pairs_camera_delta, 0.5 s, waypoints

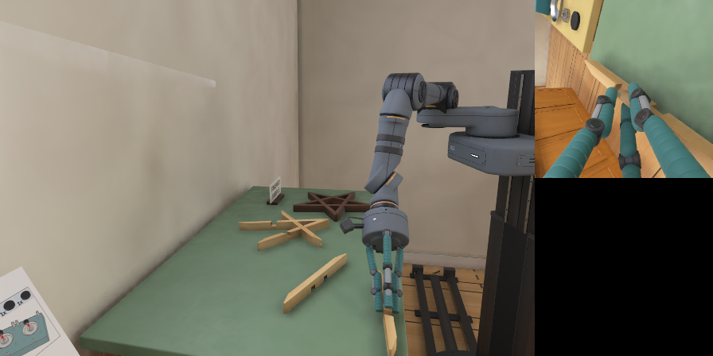R 238 251 816, -13 81 -57, -78 27 57, 19. Base. Camera 486, -3 -97 -24

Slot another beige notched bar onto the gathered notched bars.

position x=-1 y=-35 z=-7 rotation rx=+0.1 ry=+0.0 rz=+0.0 grip=-19 | base forward=+0 left=+0 turn_left=+0.0
